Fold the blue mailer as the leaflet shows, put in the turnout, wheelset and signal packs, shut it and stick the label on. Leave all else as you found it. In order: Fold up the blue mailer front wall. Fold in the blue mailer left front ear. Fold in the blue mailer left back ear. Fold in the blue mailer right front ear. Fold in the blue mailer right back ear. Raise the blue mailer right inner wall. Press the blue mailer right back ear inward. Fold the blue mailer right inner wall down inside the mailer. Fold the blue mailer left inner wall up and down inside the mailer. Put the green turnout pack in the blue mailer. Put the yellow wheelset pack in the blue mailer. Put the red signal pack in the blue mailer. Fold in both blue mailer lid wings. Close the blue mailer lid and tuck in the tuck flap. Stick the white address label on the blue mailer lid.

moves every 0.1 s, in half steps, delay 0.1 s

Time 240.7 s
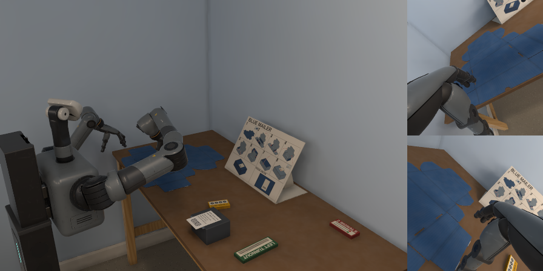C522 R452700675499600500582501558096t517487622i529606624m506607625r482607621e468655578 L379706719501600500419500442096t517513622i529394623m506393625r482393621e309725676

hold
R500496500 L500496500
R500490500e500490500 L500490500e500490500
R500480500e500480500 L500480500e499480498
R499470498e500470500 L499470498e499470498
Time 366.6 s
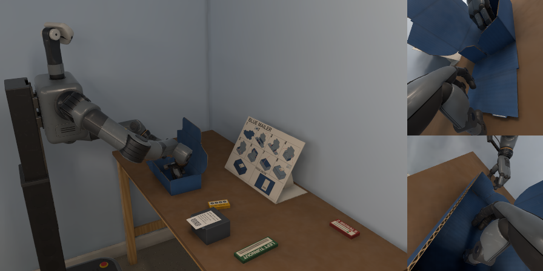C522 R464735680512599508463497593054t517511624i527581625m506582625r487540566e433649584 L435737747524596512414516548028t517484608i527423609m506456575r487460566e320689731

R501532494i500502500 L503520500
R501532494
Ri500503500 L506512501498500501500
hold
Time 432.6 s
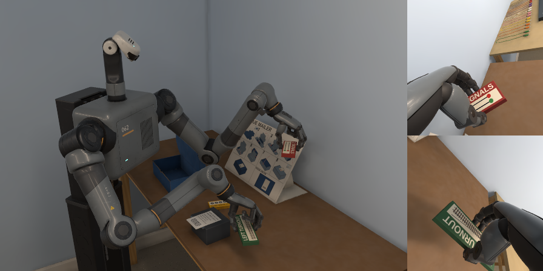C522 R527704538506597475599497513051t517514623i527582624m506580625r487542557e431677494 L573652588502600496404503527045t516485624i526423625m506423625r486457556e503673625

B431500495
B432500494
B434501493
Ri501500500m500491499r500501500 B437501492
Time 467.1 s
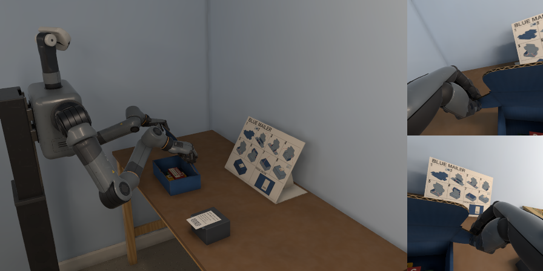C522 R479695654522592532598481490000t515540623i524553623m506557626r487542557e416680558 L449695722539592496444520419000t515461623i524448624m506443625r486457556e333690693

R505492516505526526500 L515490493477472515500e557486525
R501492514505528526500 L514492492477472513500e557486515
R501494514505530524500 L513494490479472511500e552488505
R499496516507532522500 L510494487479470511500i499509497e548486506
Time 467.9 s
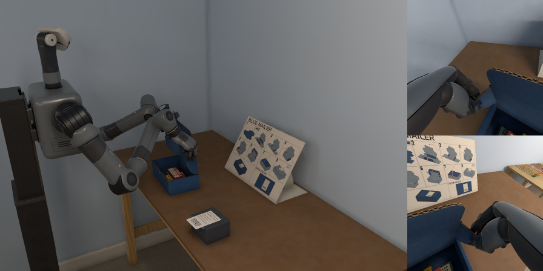C522 R479692659501594535585517450000t516540623i524555624m506555625r486543556e418682583 L453692719528594478483483403000t517460623i524445625m506445624r486457556e354684700

R487502513514534509500e491500524 L503502480485466497500e509492511
R485504514515534506500t501515495i499492497m500494497e474508532 L501504479484468492500e504498499
R483506513516534505500 L499506478484468489500e497504487
R481510512520532500500 L496510478486470485500e490510480
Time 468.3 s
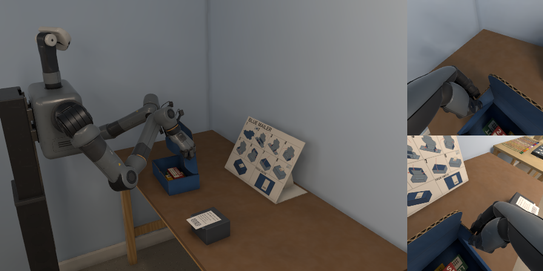C522 R477692662504590543568529433000t516539624i524556625m506555625r486543556e416682589 L453692716536590475507471404000t518461623i524445625m506446624r486457556e357683701

R475518504520522487500 L487518477495480476500e459522479
R468524497519510475500 L477524477504490469500e426530479
R464530492520504470500 L470528477510496464500e405528482
R464532492520502467500 L471532479512500463500
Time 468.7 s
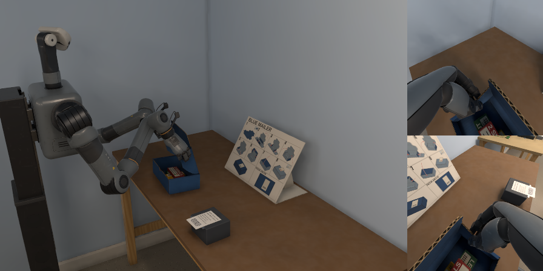C522 R473695662519583553559534427000t516539624i524556625m506555625r486543556e407687586 L450695712553582480517466407000t518462624i524445625m506446624r486457556e348686698

R468536492519500465500 L474536482513502465500t501485494m500504498
R472540493519498465500 L477538483513502465500
R474542495517496467500t500516494m500494497 L479540483515502463500
R475540494516496468500 L481538485513504465500
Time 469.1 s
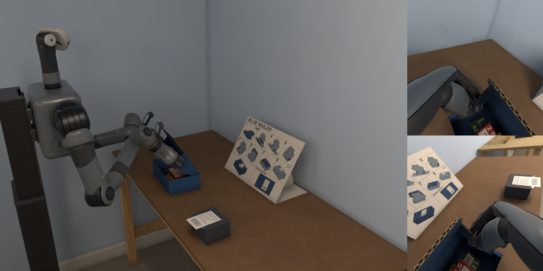C522 R467701660539568562565527429001t516539624i524556625m506555625r486543556e396690571 L444701710572568489511473404000t518462623i524445625m506446624r486457556e327690694

R483526498511496479500 L489526486509504478500
R492512503 L498510491503504490500e481496502
hold
hold
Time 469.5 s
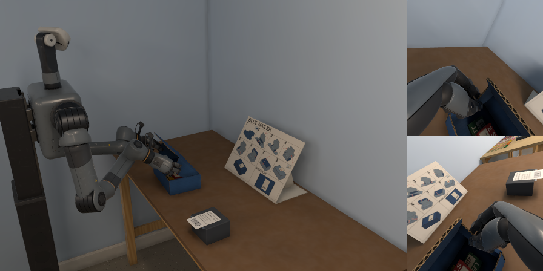C522 R464705658549556567570521431001t516539624i524556625m506556625r486543556e392690563 L442705708582556494507479403000t518462623i524444625m506446623r486457556e317689692

R498502504500496500500t500512496i499492497m500495498 L504500495501506502500t500488496i499509497m500502499
R500500503497494500500t500504499i500497499m500498499e511496494 L502498496502506503500t500496499i500503499m500501500
R500500503494494499500t500499500i500501500m500501500 L503498498505506504500t500501500i500499500m500499500
R501500502493494498500t500499500i500501500 L503498498505506504500t500501500i500499500m500498500
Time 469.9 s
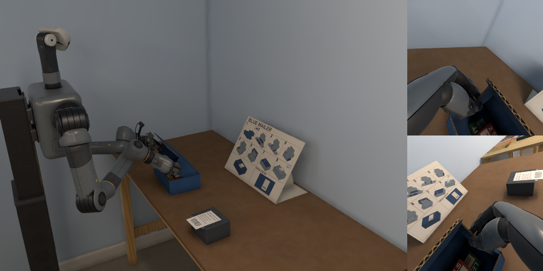C522 R464705658548557567570521432001t515539624i524557625m506556625r486543556e392690562 L442705708582557493506480402001t518462624i524444625m506446623r486457556e316688693

R501500502493494498500t500498500i500502500m500502500 L502500499505506504500t500502500i500499500m500497500
R499494498494494499500t500498500i500502500m500503500 L499494498505506504500t500502500i500499500m500497500
R479468489496496498500t500494500i500505500m500505500r500499502 L479466489504506502500t500506500i501494499m500494500r500501502
R457442483495496496500t501490499i501511499m500510499r500499505 L459444483504506502500t500511500i501486499m500489501r500501505e466490506
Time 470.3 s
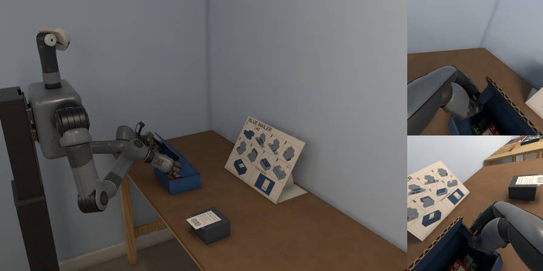C522 R464705658546560566573517434007t516536624i525560625m506559626r486543556e394689562 L441704709580560493503484401006t518465624i525440626m506444624r486457556e317688695

R445442497488492491500t501488500i501514499m500513499r500499505 L460458500510514500500t499515500i502482498m500483501r500501505e457480526
R445456517481488485500i501512498m500511498r500499505 L474490522516526501500t499517500i502482498m500478500r500501505e452470546
R449466532475484481500t500495500i501505500m500505499r500499505 L485510537517532502500t499515500i501488500m500482500r500501505e453464556
R452470536473482481500i500500501m500499500r500499505 L488514540517532502500i500495500m500491500r500501504e455458557
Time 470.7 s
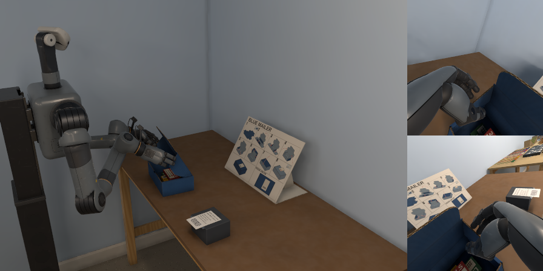C522 R454694657546562563577506437032t516525624i526574624m506572625r487542562e392689561 L434697708578561489492491401038t517479624i526422624m506426625r487458562e308684700

R454470535474484482500i500495501 L488512537518532501500r500501503e459454554
R452468532475484481500m500497501 L488510534518532501500m500501500e466452551
R450466530475484481500i500496500m500498500 L488510534518532501500r500500501e472452549
R453466531475482481500 L490512536518530501500e478452547
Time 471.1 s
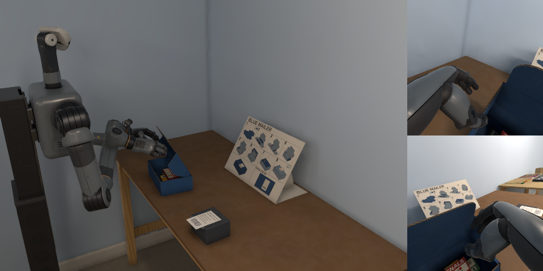C522 R443687665548567556584483448032t516523624i526572625m506571625r487541566e396689567 L432700716573565479469504405055t516489624i527418624m506417625r487460566e300675712

R456468534477482483500 L494514538517530502500
R457468536475484484500e522498541 L495514536517532502500
R457466536474484482500 L498512537518532501500
R458464537475484481500 L500514536518530501500
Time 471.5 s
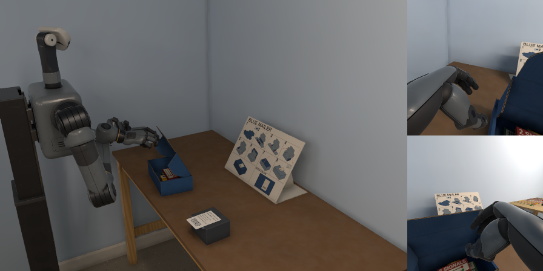C522 R433680672551570549586463464030t516523624i526570625m506570625r487541566e400689574 L430703723566569471447515416055t516489624i527418624m506417625r487460567e296664722

R459464539475484481500 L503516533517530502500
R462464539475482484500 L506516534517532502500
R468464544475482484500 L511516534518532501500
R478464547475484481500e524484555 L514516532518530501500
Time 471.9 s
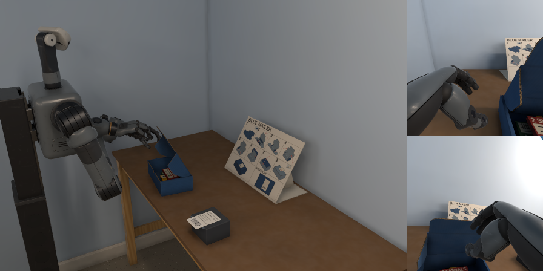C522 R424672680555572542583446483030t516523624i526570625m506570625r487541566e403688585 L430707730558574466429525434055t516489624i527418624m506417625r487460567e298657729

R498472547475484481500 L517516529517530502500
R521484544475482484500 L521516527517532502500
R544500534475482484500 L527514525518532501500
R556514520475484481500 L530514520518530501500
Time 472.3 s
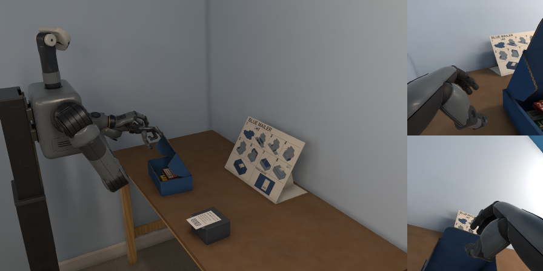C522 R424666690560571536575434505030t516523624i526570625m506570625r487541566e409684595 L433711737549579463416531456055t516489624i527418624m506417625r487460567e306653735

R560522509475484481500 L534512514520530503500
R556522505478484484500e550480467 L534510512518530504500
R536514500487490490500 L536508510517530502500
L538506506518532501500
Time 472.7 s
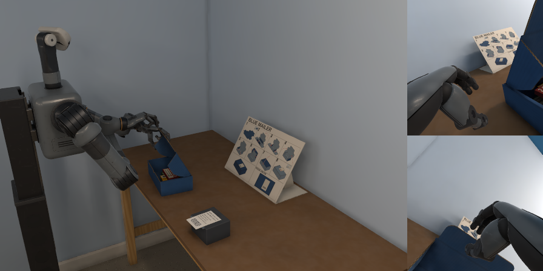C522 R436670693566569531564427526030t516523624i526570625m506570625r487541566e419681590 L439714740539585464408534482055t516489624i527418624m506417625r487460567e318651740

R500500500 L538504504518532501500
L538502501517530502500
L539502498518530504500
L539500495520530503500
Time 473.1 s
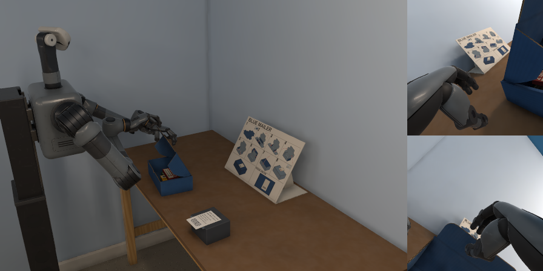C522 R437671693567568530562427528030t516523624i526570625m506570625r487541566e420680589 L447716742530590468406534508055t516489624i527418624m506417625r487460567e332650742

L541498494518530501500
L540498492518532501500
L538496491518532501500
L536496490517528502500
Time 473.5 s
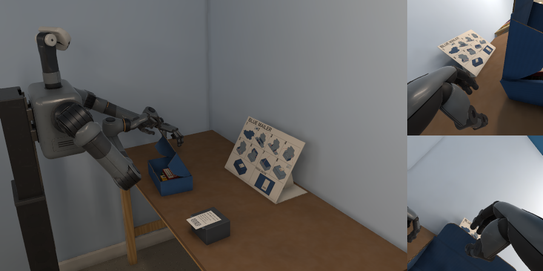C522 R438671693567568531562427528030t516523624i526570625m506570625r487541566e420680589 L455716741522594474411530535055t516489624i527418624m506417625r487460567e346648742

L522496493510518503500
hold
hold
hold
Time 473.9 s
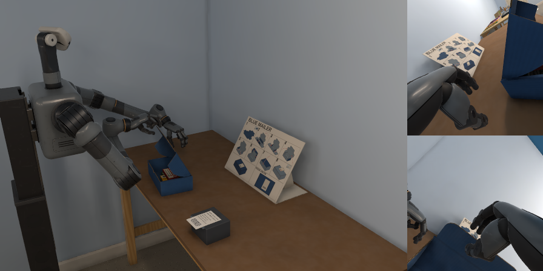C522 R438671693567568531562427528030t516523624i526570625m506570625r487541566e420680589 L460716739517596479417526549055t516489624i527418624m506417625r487460567e355647740

hold
hold
R506514508496504505500t500505500i500495500m500495500 L493526468500506500500
R513528517496508511500 L484552437500512500500
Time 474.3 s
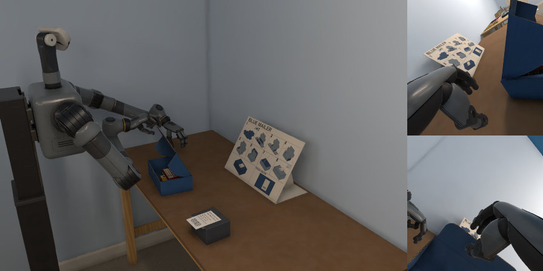C522 R438671693567568531562427528030t516523624i526570625m506570625r487541566e420680589 L460716740517596479417526549055t516489624i527418624m506417625r487460567e355647740

R516534521495510514500t500505500i499495500m500495500 L488558416500512500500
R515532519494508512500t500505500i500499500m500495500 L498542418502508499500
R509520511496504508500t500505500i500501500m500499500 L499524446
R504506505500502503500t500505500 L494508479500500500500
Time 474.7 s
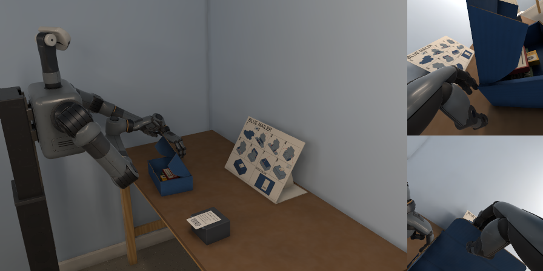C522 R440678697562575524570433527020t516529624i525566625m506565625r487541566e417681594 L458726724516596478421526555055t516489624i527418624m506417625r487460567e354652738

Rt500505500m500501500 L491500494
Rt500505500 L490500497
Rt500505500 L494500499
R500500497500500497500t500505500
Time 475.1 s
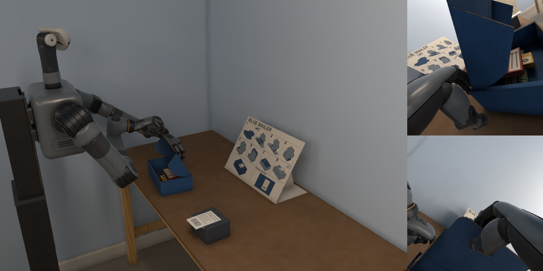C522 R441678697561576523571435526015t517535624i525567625m506565625r487541566e417681595 L457727721516596478421526555055t516489624i527417624m506417625r487460567e353653738

R496504495505500486500t500505500
R491508494511500474500i500499500m500499500
R486510495513500467500t501506498i500495499m500495499 Li500501501
R488510497512500466500t502513494i499491498m500491497r500500497e516492495
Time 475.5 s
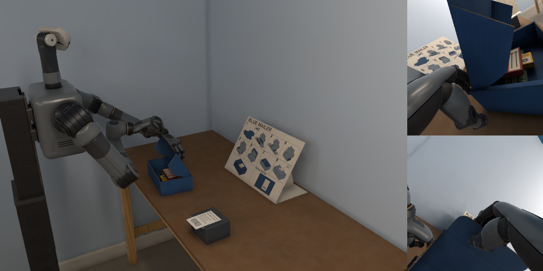C522 R440679697569568525564427524009t517540624i525567625m506566625r487541566e417681593 L457727721516596478421526555055t516489624i527417624m506417625r487460567e352652738

R488512497512500466500t503521490i499488497m500487495
R486514495512498466500t503519490i499490496m500488494r500500497
R486516495513498467500i499490497r500500497
R486518495513500467500r500500497 Li500499499
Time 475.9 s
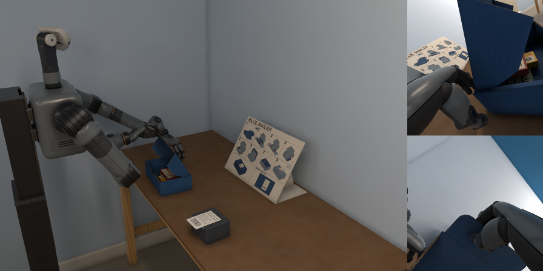C522 R438681696583546531543411516000t517546621i525561624m506562624r487541564e420679593 L457727721516596478421526555055t516489624i527418625m506417625r487460567e352653738

R482526493513502467500t503517492m500489495r500500497
R478532491511500469500r500500497
R485530494505500481500
R492524496502500493500r500501497
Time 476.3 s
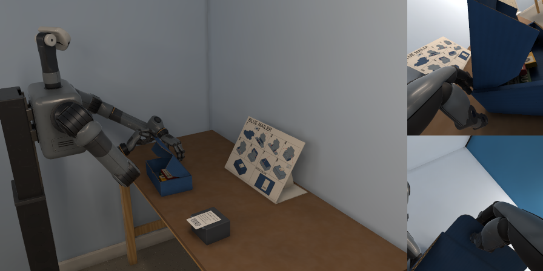C522 R434685695591522534521403508000t517546621i525561624m506561624r487541560e418680595 L456727721516596478421526555055t516489624i527417624m506417625r487460567e352652738

R496520498
R500520500
Rr500501499
R508510501 Li500501501
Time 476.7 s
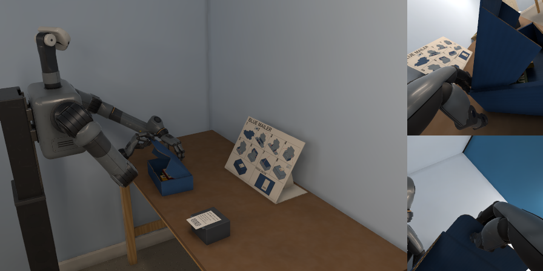C522 R432689694592519535518402506000t517547621i525561624m506561624r487542557e416681596 L456727721516596478421526555055t516489624i527417624m506417625r487460567e353652738

hold
Li500502501
R508508501t502512495i499492498m500491497 Li500502500
R506516501497500502500t501504498i500497499m500497499 Li500503500
R502524499496500505500t500499500i500501500m500501500
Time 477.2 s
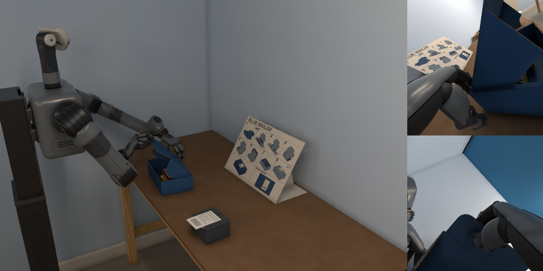C522 R432690694592518535517402506000t517547621i525562624m506562624r486542557e416681596 L457727721516596478421526555056t516489624i527416625m506417625r487460567e353652738

R503530500496502508500i500501500 Li500503499
R506532501496502508500t500496501i500500499m500501500
R508532501496500508500t500496500i500500499m500501499
R508530501496500508500t500491501i500503500m500504499r500499502
